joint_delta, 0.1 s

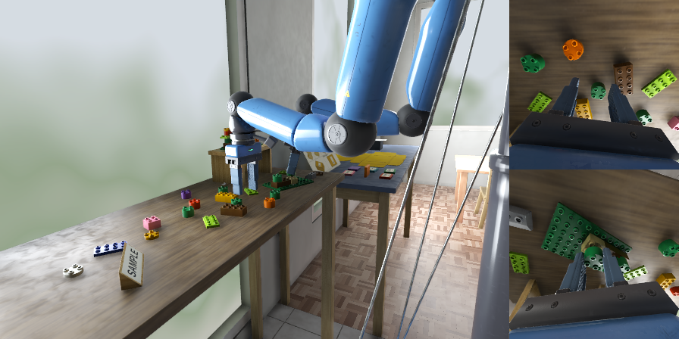R joints -14 4 102 4 -92 -16, 492 -97 967, 21 13 -97, -51 86 0, 31. L joints -7 6 101 0 -107 4, 468 170 969, 0 0 -100, 5 100 0, 50. Torso joints 828. Base. Camera -88 787 1198, 63 -75 -21, -77 -64 -4

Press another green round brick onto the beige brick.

R500500500500500500469 L535493504500503555500 B500500500
